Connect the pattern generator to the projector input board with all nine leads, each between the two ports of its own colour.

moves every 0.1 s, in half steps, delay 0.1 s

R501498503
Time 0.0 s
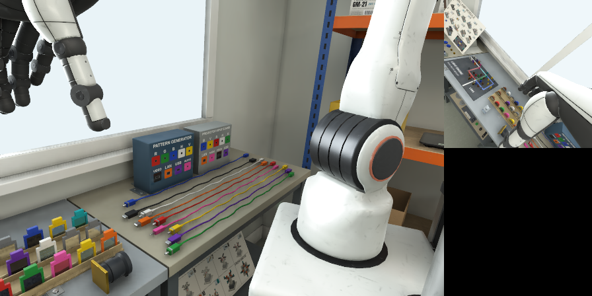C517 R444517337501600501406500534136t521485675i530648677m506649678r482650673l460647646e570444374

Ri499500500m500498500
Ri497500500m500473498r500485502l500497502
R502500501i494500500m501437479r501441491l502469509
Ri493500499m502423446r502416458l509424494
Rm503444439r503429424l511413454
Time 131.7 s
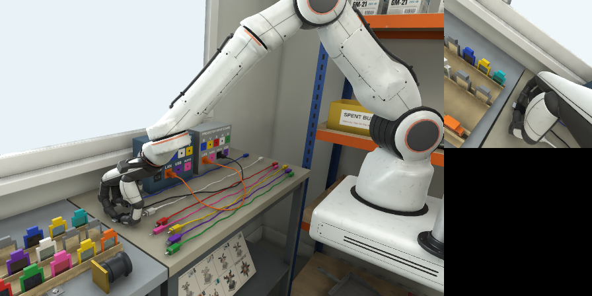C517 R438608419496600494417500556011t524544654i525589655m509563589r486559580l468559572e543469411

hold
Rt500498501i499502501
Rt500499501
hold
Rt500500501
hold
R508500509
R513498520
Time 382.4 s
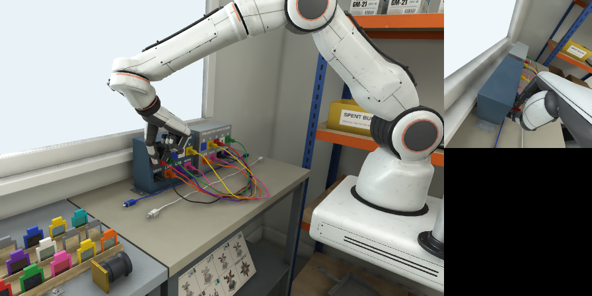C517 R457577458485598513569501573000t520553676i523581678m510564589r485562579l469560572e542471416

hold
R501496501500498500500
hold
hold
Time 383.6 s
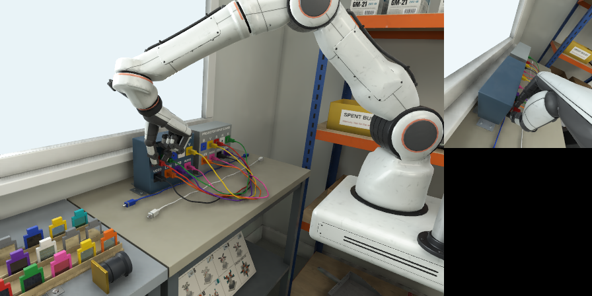C517 R457577458485598513566501575004t521550676i523584678m510564589r485562579l469560572e543470416

hold
Ri499502500
hold
R506498497r501500500l499500500
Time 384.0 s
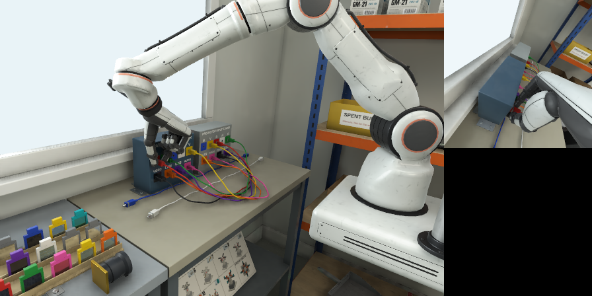C517 R457577459484598513566501575005t522548676i522585678m510564589r485562579l469560572e543470416

R510500493499504499500
R515502489496506496500
R519502488495506494500
R519502488495506494500r499500500l501500500
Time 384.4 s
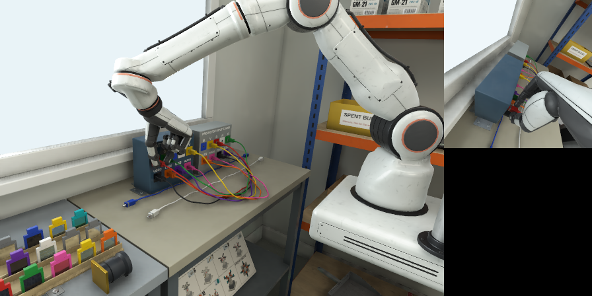C517 R459577457487598511568501573005t522548676i522585678m510564589r486562579l467560572e542470416

R516502491496506496500t500499500m500499502r499499501l501499501
R509500495497504497500m500497505r499497506l502497506
Rm500496508r500498505l501498505
Rt500499500m499499510r500498509l502498508
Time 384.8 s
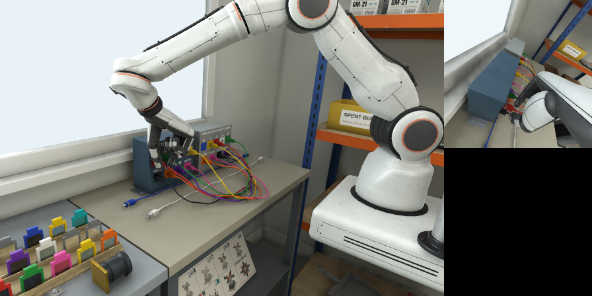C517 R461578455490599509571500570006t522547676i522587678m510562592r485559583l469557575e542471416

Rm499500506l501500505
Rm499500505r500500505l501500504
Rt500504500i501496500m500501506r500499505l501499504
hold
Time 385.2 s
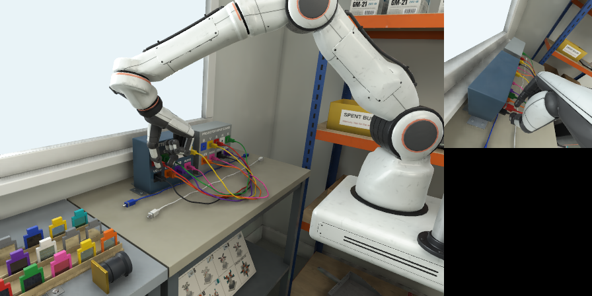C517 R461578455490599509571500570006t521547676i522587678m509561601r486558590l469557581e542471416

Rt500504500i500496500
Rt500504500i500496500
Ri500496500
Rt500504500i501496500
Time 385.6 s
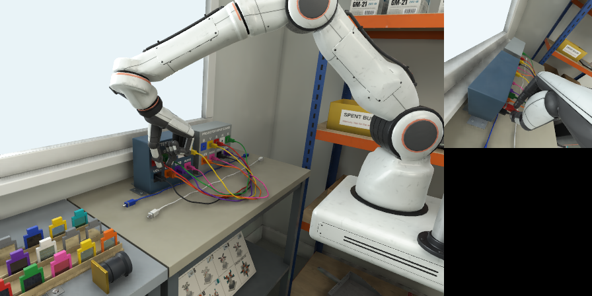C517 R461578455490599509571500570000t522552676i523581678m509562606r486557593l470555584e542471416

Rt500504500i501495500
Rt500505498i501494498m500500499r500500499l500500499
Rt501510497i501490496m500499495r500500496l501500496
hold
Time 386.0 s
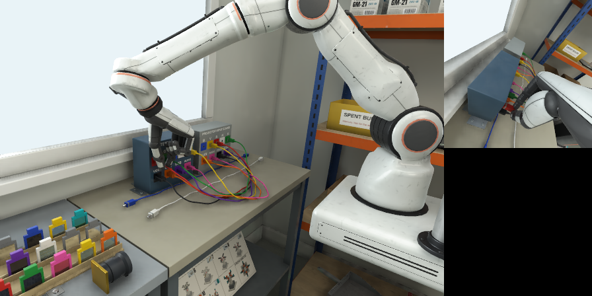C517 R461578455490599509571500570000t521554676i523578678m509562605r486557593l470555584e542471416

Rt502512497i502488497m500500495r500500496l501501496
Rt502511497i502489497m500500495r500500496l501501496
Rr500501496
Rt502513496i502486495m500500496r500501496l501501497
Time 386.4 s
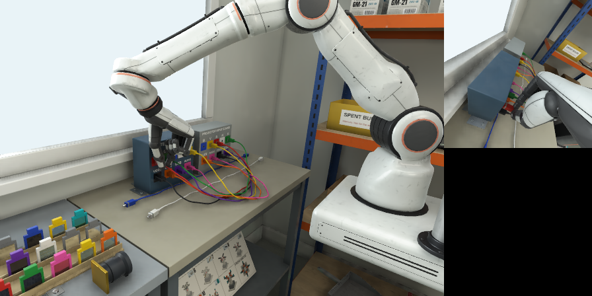C517 R461578455490599509571500570000t521556676i523577678m509562597r486557586l470556578e542471416

Rt502516495i502484494m500500496r500501496l500501497
R500498503500502500500t503520493i504480492m500500496r500501496l500501497
R498496504500504500500t502518494i503481493m500500496r500501496l500501497
R497494506500506500500t502513496i502486495m500501497r499502498l500501499
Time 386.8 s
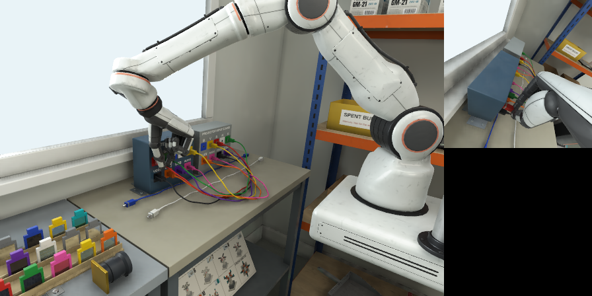C517 R461578455491599509572500570000t520556676i524577678m509562593r486558582l470557575e542471416

R493492507500506503500t502508498i501491497m500501500r499501501l500501501
R493494507500506503500t502505499i501493498m500500504r500500503l500499503
R491494508501506501500m500500505r500499505l501499504
R488496511501506501500t503506498i501491497m500500505l501499504
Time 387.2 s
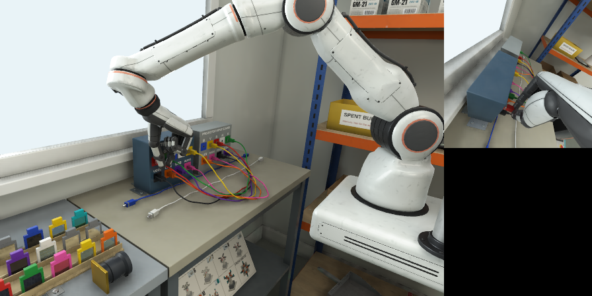C517 R461577455491599510576500565000t518557676i523579679m509562595r486559584l469557576e540473417

R490496512501506501500t504507498i502489497
R487496512501504501500t505508498i502488496
R487496512501504501500t505508498i502486496
R487496512500504503500t506508498i503484495m500500499r500500499l500500499
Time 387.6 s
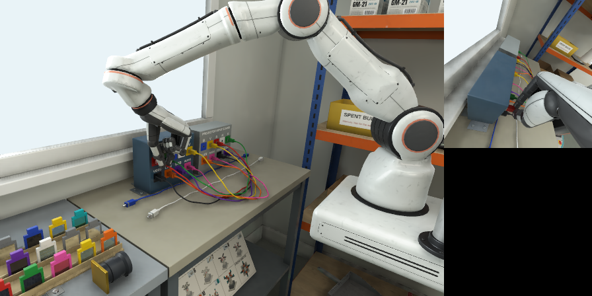C517 R460577456492599510579500562000t516559675i522581679m509563598r486558587l470557579e538475417

Rt506509497i503483494
Rt506510497i503481494m500500498r500501498
Ri503480494l501500499
R490496512503498503500t507511497i504479493m500500498
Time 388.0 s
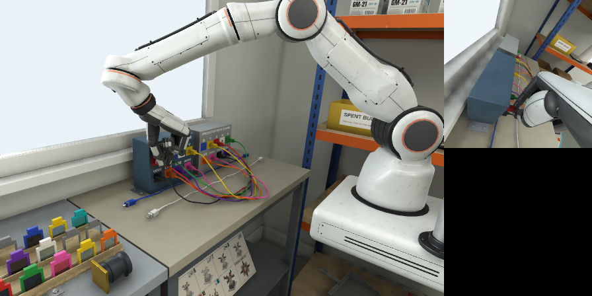C517 R460577456493599509580500560000t516561675i522581680m509563596r486559585l469557578e538476418

R488496511t507512496i504478492r500500499l501501498
R488498511501500501500t507514496i504477492m500500498r500500498
R485498511501502501500
R485498511501502504500t507515495i504475491m500500498r499501498l500500499
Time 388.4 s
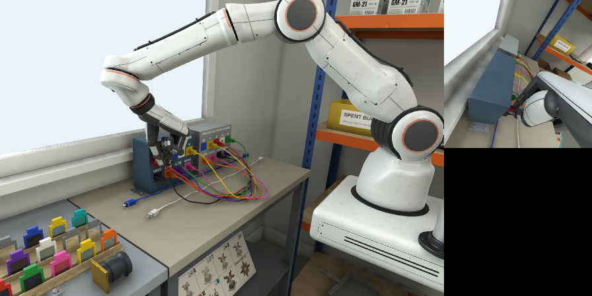C517 R459577456493599510581500559000t516562675i522581680m509563594r486559583l470558576e536477418

R487498512501500504500t508516494i505473490
R487498512
Rt508517494i505471489m500501498r500501498l501501499
R487498512503498503500i505469488l501501498
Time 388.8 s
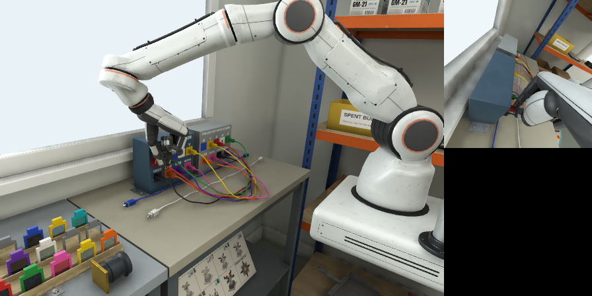C517 R459577456493599510581500558000t515564674i523582680m509563593r485560582l469558575e536477418

Rt508518493m500501498l500501498
Rt508518493i505467487m500500498r500501498
Rt507517493
R500500500t511508497i495473489m500499503r500499502l501499502
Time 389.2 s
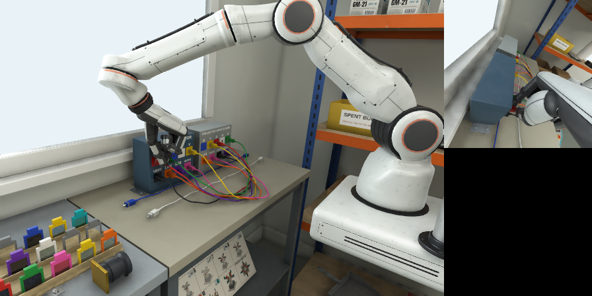C517 R458576457492599511582500558000t510565673i527582681m509564590r486561580l469559573e536478418

R513500491t514496501i500491495m500497507r500496505l501497507
R513500488t512487503i499503498m499499510r500497511l501497509
R506498492t511487503i498505499m499500509r500498510l500499505
R506486495t508487503i498506500m500500503l501500502
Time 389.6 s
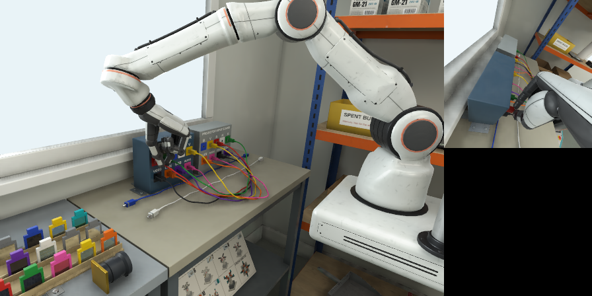C517 R460577456492599511581500559000t517555675i523581678m509562599r486557588l469556581e537476418

R516472491i499505500m500500503r500500503l501500502
R525454482500494500500t501499500i500502500m500500503r500500502
R528446477500488500500t499501499i500501500l500500502
R521462478499478499500t498502499i500499500m500500503l500500502
